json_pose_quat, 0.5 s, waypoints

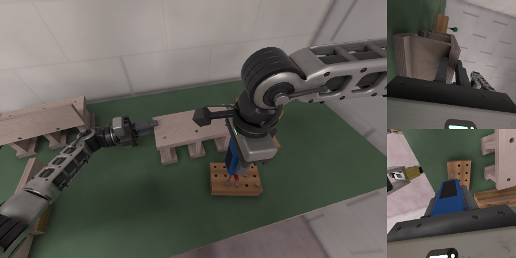R 306 -96 204, 1 0 -100, 99 16 1, 42. L 487 135 107, 30 -95 0, 0 0 100, 18. Base. Head 0 50. Camera 117 0 534, 64 1 -77, 1 -100 0
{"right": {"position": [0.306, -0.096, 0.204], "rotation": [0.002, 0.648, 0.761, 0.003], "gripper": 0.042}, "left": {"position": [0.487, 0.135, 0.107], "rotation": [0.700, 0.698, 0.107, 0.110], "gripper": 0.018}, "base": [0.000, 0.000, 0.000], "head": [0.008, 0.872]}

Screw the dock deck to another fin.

{"right": {"position": [0.306, -0.095, 0.196], "gripper": 0.032}, "left": {"position": [0.487, 0.137, 0.102], "rotation": [0.698, 0.700, 0.108, 0.109], "gripper": 0.000}, "head": [0.010, 0.872]}
